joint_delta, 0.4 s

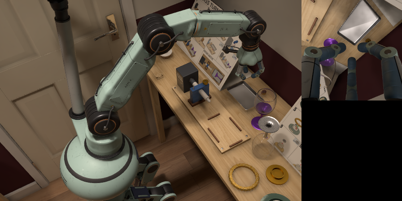R joints 8 25 73 2 68 -19, 561 -76 180, 6 0 -100, 98 18 6, 27, tips 0 -21 145, 18 11 145, -19 11 145. Torso joints 178. Base. Camera -72 -762 1101, 19 63 -75, 90 -42 -13

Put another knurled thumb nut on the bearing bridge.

R492640347498511509505t500497502i503501502m498501502 B500500500
